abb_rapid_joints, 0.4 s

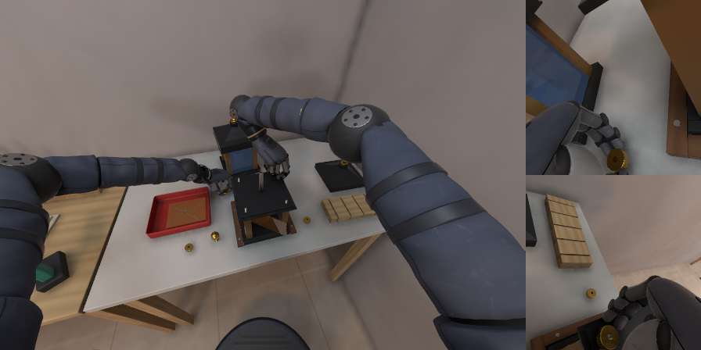R joints 101 -9 -118 45 115 -115 172, 560 -39 178, 0 0 -100, -57 -82 0, 30, tips 15 24 124, 24 69 125, 6 69 125, -10 40 66, -21 39 59. L joints 90 38 -121 86 80 -22 18, 613 159 15, 2 0 -100, -78 63 -2, 18, tips 15 -31 124, 24 -64 124, 6 -64 125, -10 -43 56, -22 -42 51. Torso joints 695. Base. Head 0 45. Camera 131 0 590, 71 0 -70, 0 -100 0
T_ROB_R: MoveAbsJ [101.0,-8.6,-118.1,44.9,114.5,-114.6,172.0], vmax, fine, tool0;
T_ROB_R: g_MoveTo 29.8;
T_ROB_R: Set_thumb [14.9,24.3,124.3];
T_ROB_R: Set_index [24.0,69.5,125.2];
T_ROB_R: Set_middle [5.9,68.6,125.4];
T_ROB_R: Set_ring [-9.9,40.4,66.1];
T_ROB_R: Set_little [-21.3,39.0,59.3];
T_ROB_L: MoveAbsJ [90.4,38.2,-121.5,85.5,79.7,-21.8,17.9], vmax, fine, tool0;
T_ROB_L: g_MoveTo 17.8;
T_ROB_L: Set_thumb [14.9,-31.1,124.0];
T_ROB_L: Set_index [24.2,-63.6,124.5];
T_ROB_L: Set_middle [6.4,-64.4,124.7];
T_ROB_L: Set_ring [-9.7,-42.9,55.9];
T_ROB_L: Set_little [-21.9,-41.5,51.2];
Set_torso [695.3];
Set_base [0.0,0.0,0.0];
Set_head [0.1,44.8];

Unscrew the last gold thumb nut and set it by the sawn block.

T_ROB_R: g_MoveTo 17.4;
T_ROB_R: Set_thumb [15.5,35.7,122.0];
T_ROB_R: Set_index [23.1,62.7,124.3];
T_ROB_R: Set_middle [5.9,61.1,123.9];
T_ROB_R: Set_ring [-9.9,40.5,65.1];
T_ROB_R: Set_little [-21.0,39.0,59.3];
T_ROB_L: MoveAbsJ [90.3,38.2,-121.5,85.5,79.6,-21.7,18.0], vmax, fine, tool0;
T_ROB_L: g_MoveTo 25.5;
T_ROB_L: Set_thumb [14.9,-26.8,124.1];
T_ROB_L: Set_index [24.1,-68.4,124.7];
T_ROB_L: Set_middle [6.4,-68.8,125.2];
T_ROB_L: Set_ring [-9.8,-43.1,55.8];
T_ROB_L: Set_little [-21.6,-41.5,51.2];
Set_head [0.1,44.9];
